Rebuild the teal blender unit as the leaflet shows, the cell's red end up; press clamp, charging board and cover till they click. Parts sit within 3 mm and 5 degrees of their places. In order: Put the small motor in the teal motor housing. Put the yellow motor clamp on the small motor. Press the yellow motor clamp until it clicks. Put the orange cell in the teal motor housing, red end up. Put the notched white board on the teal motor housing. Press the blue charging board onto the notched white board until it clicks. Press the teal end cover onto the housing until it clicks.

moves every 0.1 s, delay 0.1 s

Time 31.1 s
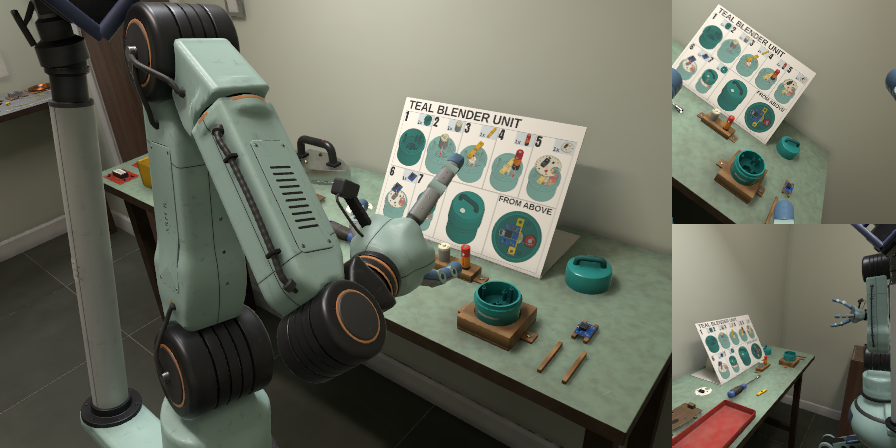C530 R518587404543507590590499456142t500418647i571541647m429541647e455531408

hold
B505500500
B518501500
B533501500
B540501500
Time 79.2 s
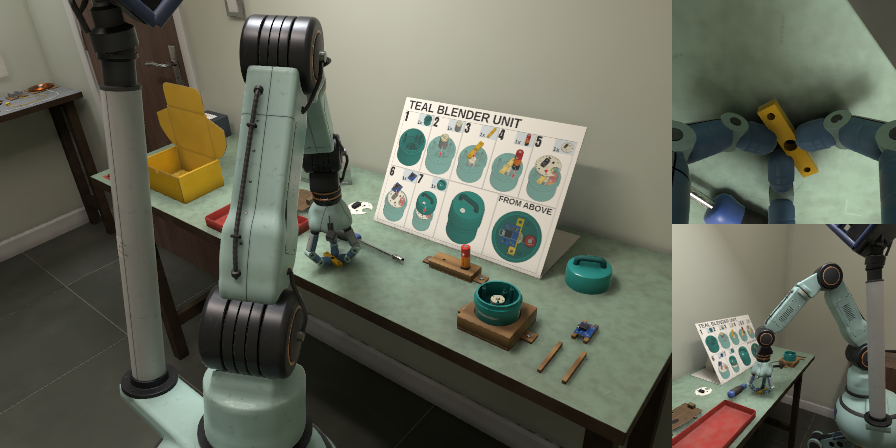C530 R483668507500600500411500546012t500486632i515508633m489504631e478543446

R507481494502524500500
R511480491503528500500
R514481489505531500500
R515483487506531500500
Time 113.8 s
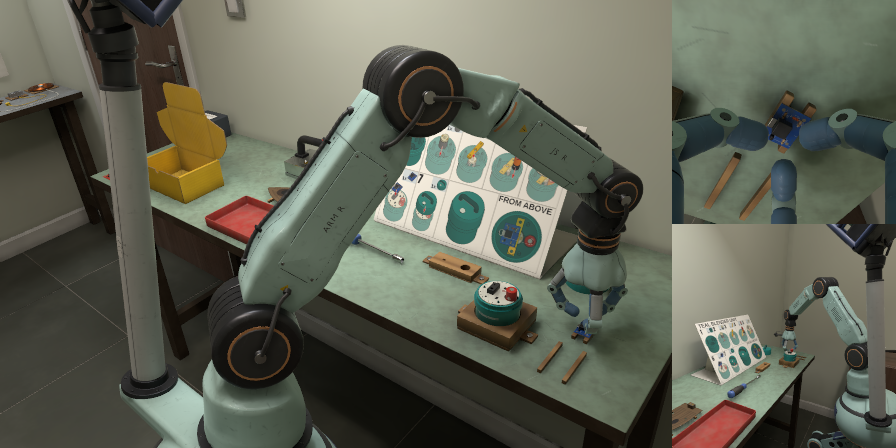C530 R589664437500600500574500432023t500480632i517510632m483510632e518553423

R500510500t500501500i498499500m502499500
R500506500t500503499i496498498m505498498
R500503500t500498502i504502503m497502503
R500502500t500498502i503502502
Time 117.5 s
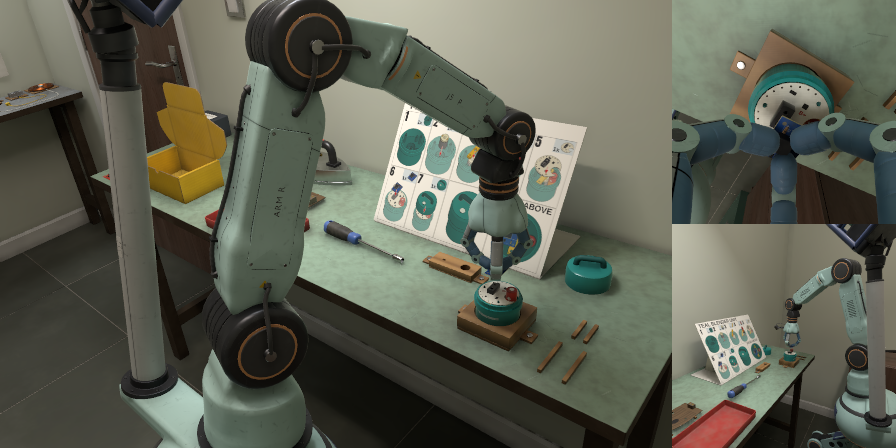C530 R553643449500600499573499432010t500488631i512507632m488507632e486534419

R499505500
hold
hold
Rt500508495i487493490m513493489
hold
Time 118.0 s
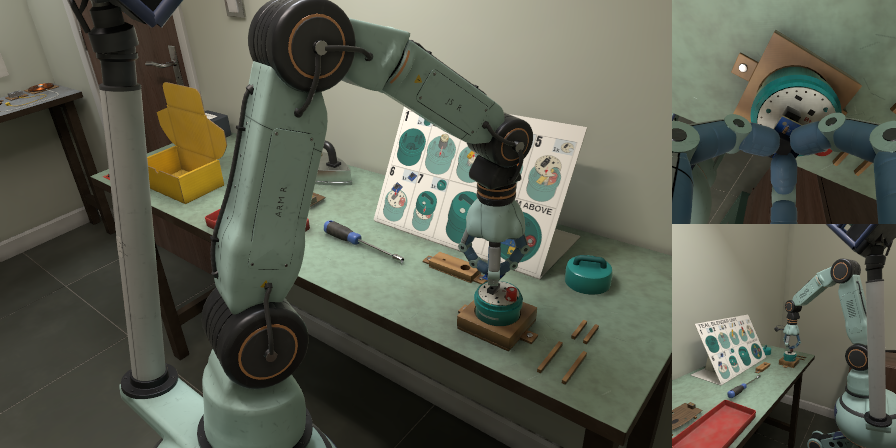C530 R553645449500600499573499432010t500488631i512507632m488507632e487534419

R500501500
R500503500500500499500
R500504500
R500505500499500500500
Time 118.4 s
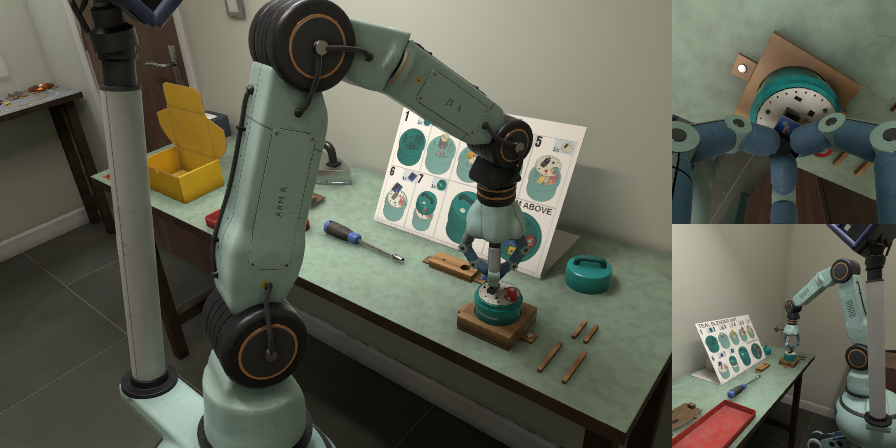C530 R553646449501600499573499432010t500488631i512507631m488507632e487535420

R500505500
R500505500
R500505500
R500505500
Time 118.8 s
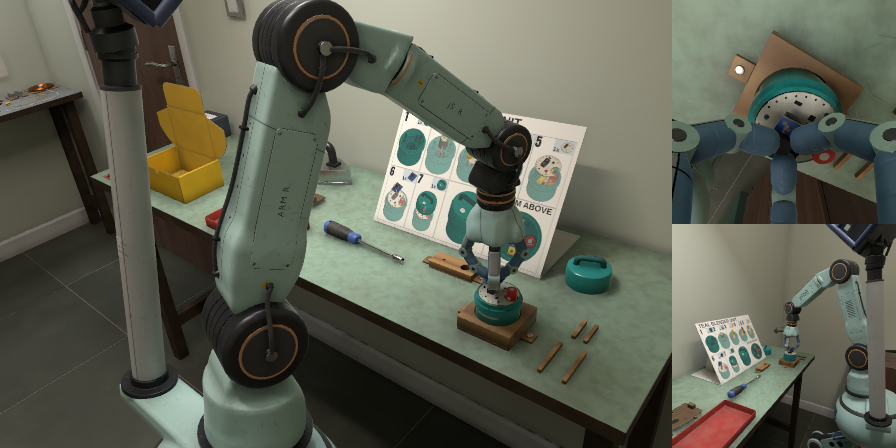C530 R553648449501600498573498432010t500488631i512507631m488507632e488535420

R500505500
R500505500
R500504500
R500503500
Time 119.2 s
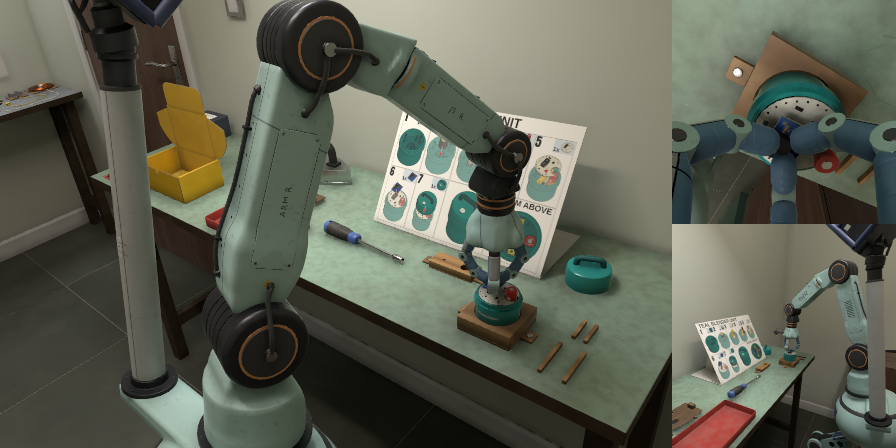C530 R553650449500600498573499432010t500488631i512507631m488507632e489536421

R500500500
hold
hold
hold
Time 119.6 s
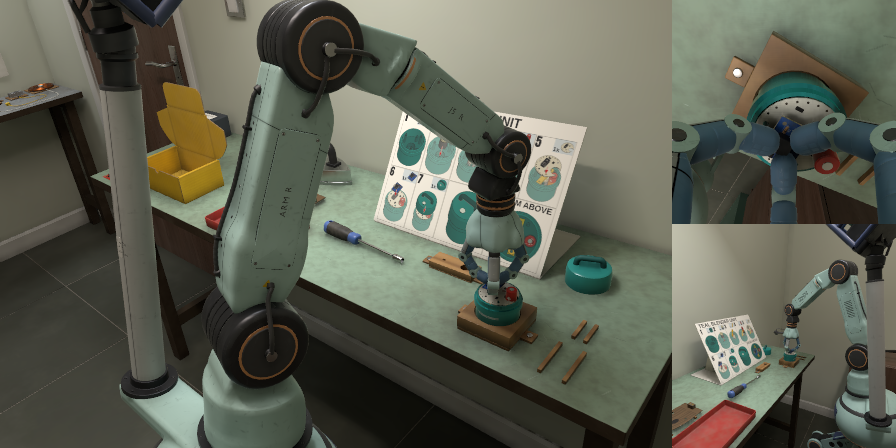C530 R553650449501600498573499432010t500488631i512507631m488507632e489536421

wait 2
R500502500
R500504500
R500506500
R500509500
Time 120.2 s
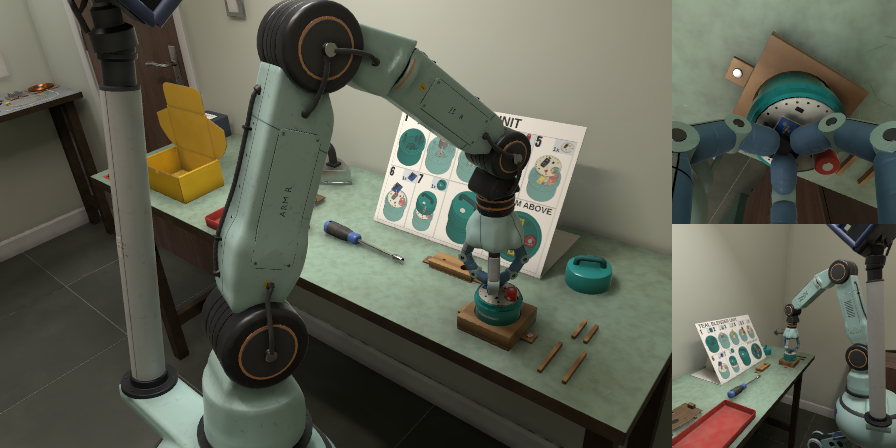C530 R553650449501600498573498432010t500488631i512507631m488507631e489536421

R500510500t500507496m514494490
R500511500499500500500
R500511500t500509495i488493492m513493492
hold
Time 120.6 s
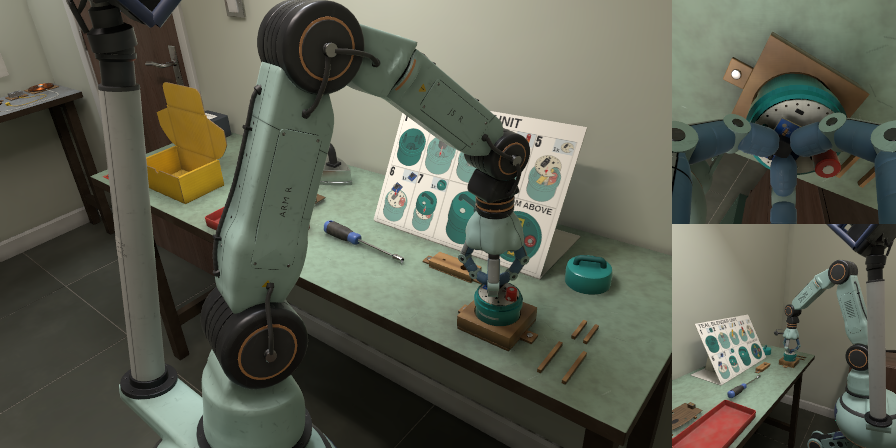C530 R553651449502600498573498432011t500487630i512507630m488507630e489536421

R500507499
R500503499
R500500499
R500499500
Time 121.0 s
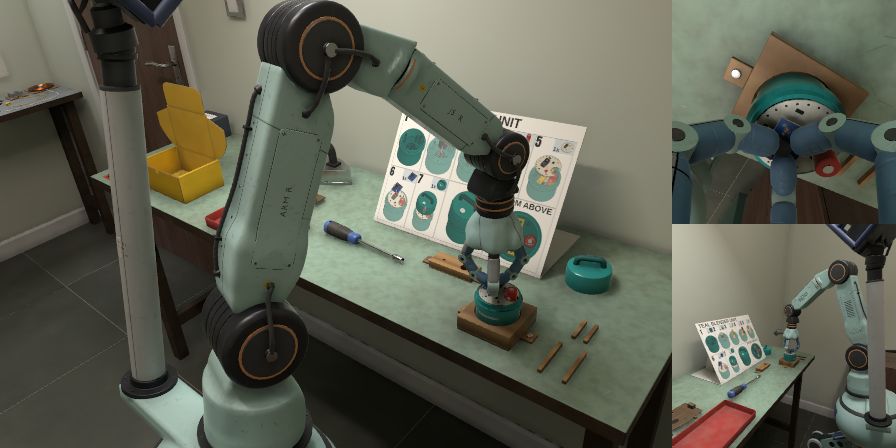C530 R553651449501600498573498432011t500488631i512507631m488507631e489536421

R500499500
R500499500
hold
hold
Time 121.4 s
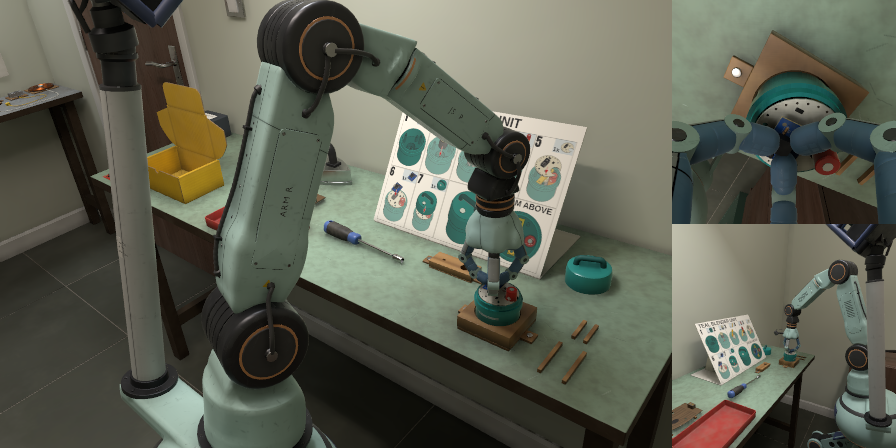C530 R553650448501600498573498432010t500488631i512507631m488507631e489536421

R500499500t500507496i490494493m510494493
Rt500502499i497498498m504498498
R500499500t500499500i501500500m499500500
R500498500t500497500i503502500m497502500
R500497500t500495500i504503500m495503500
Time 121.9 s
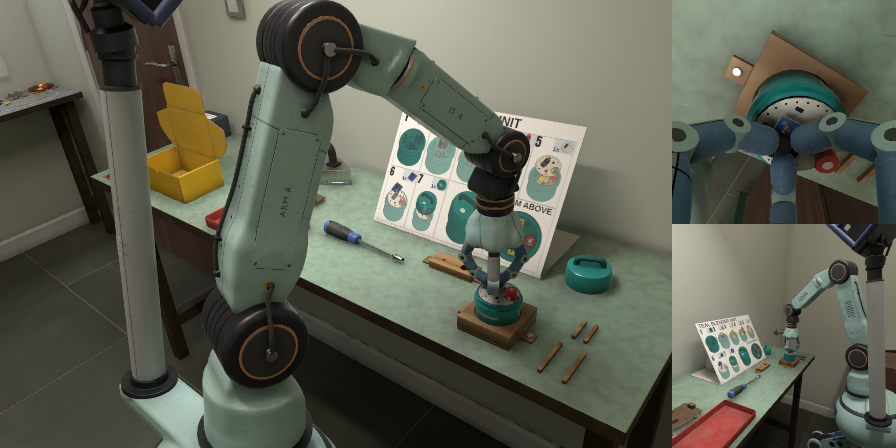C530 R553650448501600498573498432012t500487632i513507632m487507632e489535421

R500497500t500491500i507504500m493504500
R500498500t500493501i505503501m495503501
R500499500
hold
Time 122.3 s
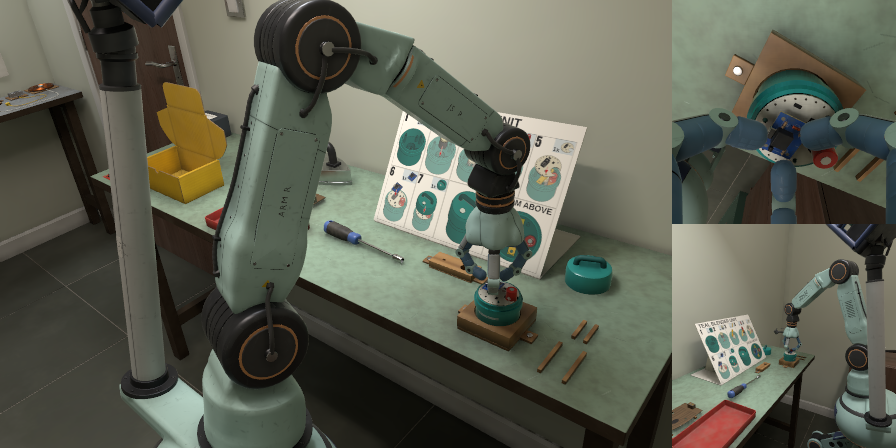C530 R553649448501600498573498432028t500478633i519511632m481511632e488535420

hold
R500492500
R501483501501502500500
R507475503502509499500
R515472507503516497500
